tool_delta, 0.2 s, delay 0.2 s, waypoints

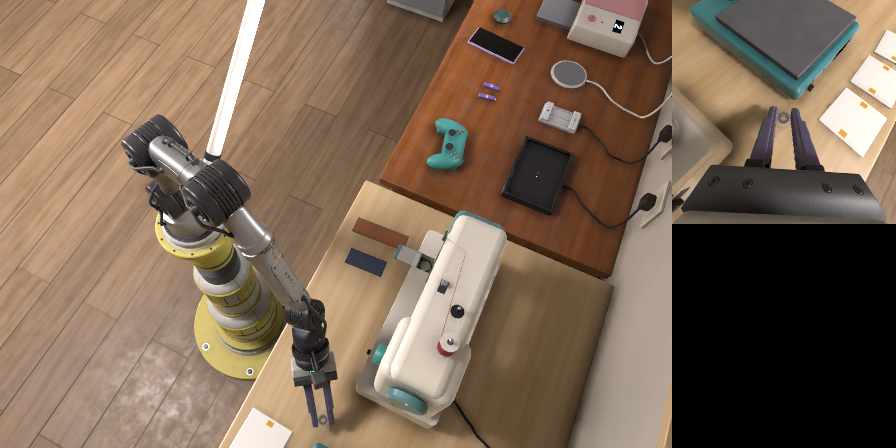R -38 1099 102, 12 73 -68, -99 0 -17, 20. Camera 1145, -1 90 43, 100 1 0

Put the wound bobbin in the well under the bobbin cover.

R480468426516500483496
